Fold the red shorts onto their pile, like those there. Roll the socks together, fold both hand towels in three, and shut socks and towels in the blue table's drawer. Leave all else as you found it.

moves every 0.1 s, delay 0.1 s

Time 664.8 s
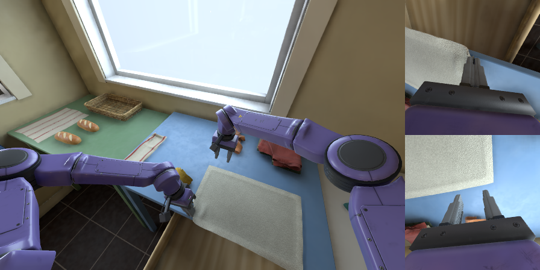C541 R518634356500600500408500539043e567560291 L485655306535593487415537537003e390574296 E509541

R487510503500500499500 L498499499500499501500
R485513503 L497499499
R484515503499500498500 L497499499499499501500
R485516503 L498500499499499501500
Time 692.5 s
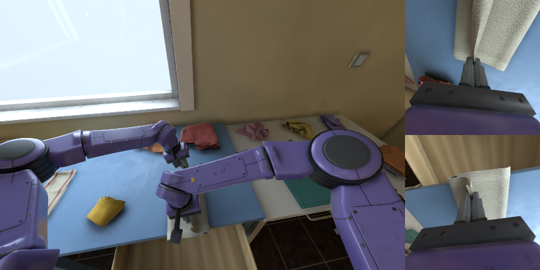C541 R484644297513599502402513485006e553557291 L476644351531595505406531486004e393572298 E509541

R482514497501500497500 L481513497501500493500
R482514497501500497500 L481514496501500493500
R482514497 L481513497501500494500
R482512497500500498500 L483513497501500494500
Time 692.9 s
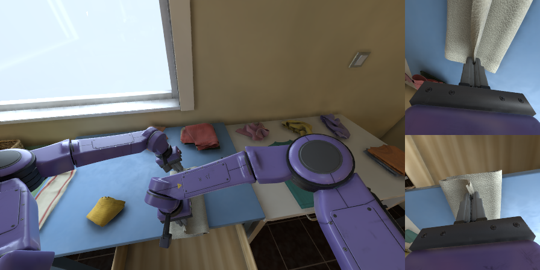C541 R479648296516599502402516486006e546559291 L470648350537593506408537487004e388575295 E509541

R484511497500500498500 L484512497500500495500
R487509498 L487509498500500496500
R491507498 L490507498500500497500
R494504499501500499500 L494504499
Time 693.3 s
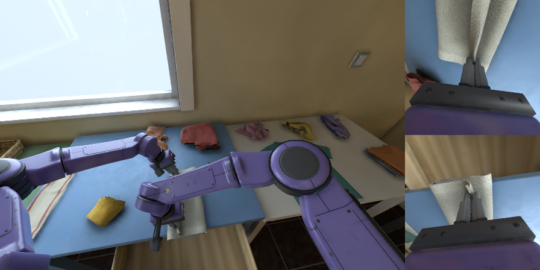C541 R473652295518598502403518485006e539563290 L465652349542590506411543487004e383578290 E509541

hold
hold
R500500500500500500500
hold
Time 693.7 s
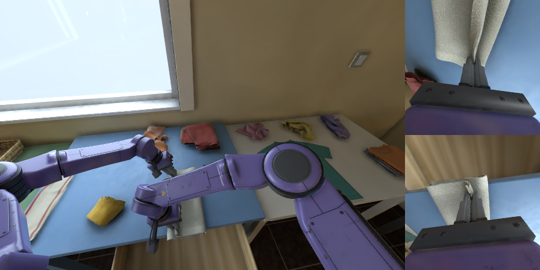C541 R472653295519598503403519485006e537563290 L463653349543590506411544487004e382578289 E509541

hold
R499501500500500502500 L500500500
R498502500499500504506 L498501500500500500510
R496502499499500506500 L496500499500500500508
R493501499499500508521 L493499499500500500518
R490500498499500510500 L490497498500500502500
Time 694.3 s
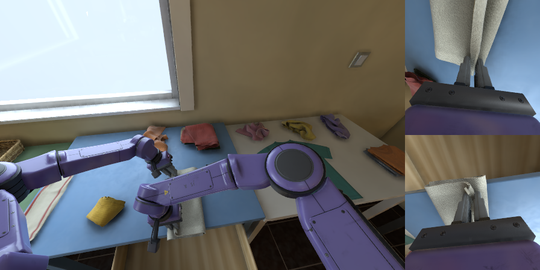C541 R471653295514599502402514485032e540564290 L462653349543590506411544487017e382578289 E509541

R487500498498500512504 L487496498500500504519
R484500497498500513500 L483497497499500505500
R482500497498500514500 L481498497499500506500
R482498497498500515500 L480498497499500506500
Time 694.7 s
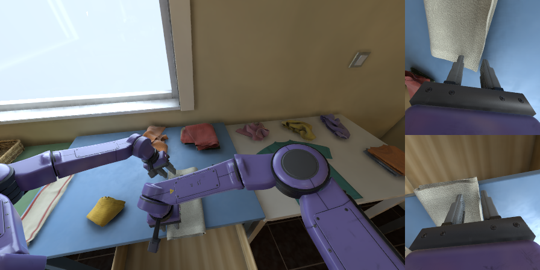C541 R467653294502600500401502485036e543566292 L458652348540592506409540487036e381577287 E509541

R483493497498500515506 L479493497499500507506
R487480498498500512500 L480482497498500509500
R493467499499500508500 L483470497498500513500
R503455501500500502500 L489457498498500516500
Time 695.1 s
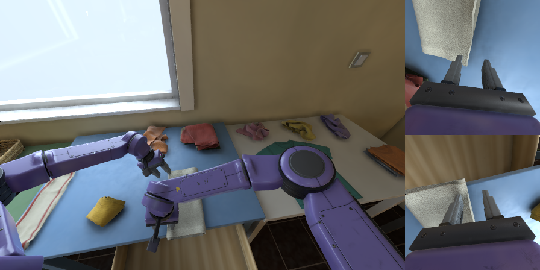C541 R461649293486599498402486485042e549568293 L451648347531595504406531486042e379574285 E509541

R512451502500500497500 L495451499497500518500
R513462501 L499461499498500515500
R509477500500500497500 L500477500
R504492500
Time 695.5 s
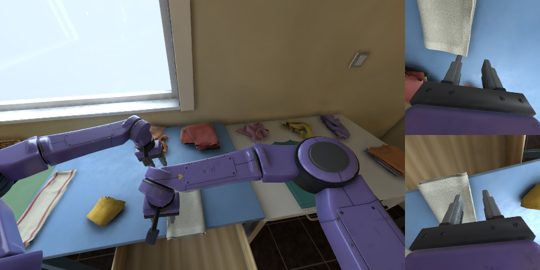C541 R464637294488599498402488486042e552562292 L449636347516599502402516486042e381568287 E509541

hold
R500500500500500499500
hold
hold
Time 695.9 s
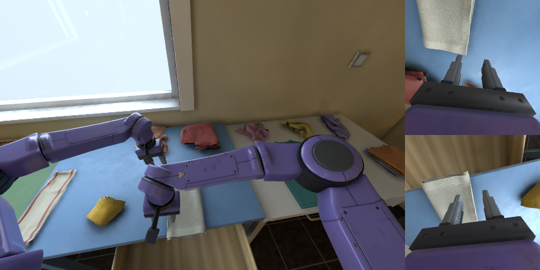C541 R465635294489599499402489485042e553560292 L450635347514599502402514485042e383567288 E509541

hold
hold
L501500500
hold
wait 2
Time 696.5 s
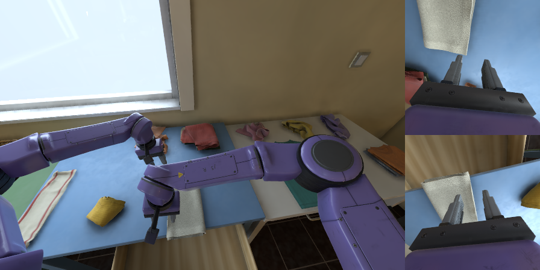C541 R465635294490599499402490485042e552560292 L450635347514599502402514486042e383567288 E509541

hold
R502500500500502500500 L503500501499497500500
R504500500500505500503 L506500501499494500503
R507500500500510500500 L510500502499490501500
R510500500500514500500 L514500502499486501500
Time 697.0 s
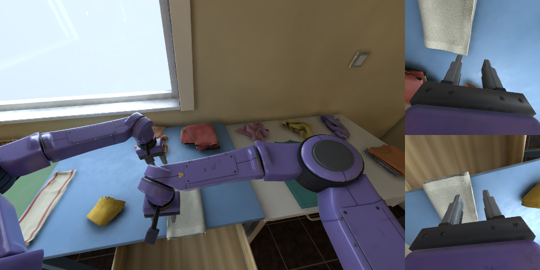C541 R466635294490599499401490488045e553560292 L451635347514599502403514482045e384566289 E509541

R511500500500518500500 L517500503498483502500
R512500500500520500500 L518500503498480502500
R513500500499521499500 L519500503497479502500
R513501500499522499500 L519501503497479502500
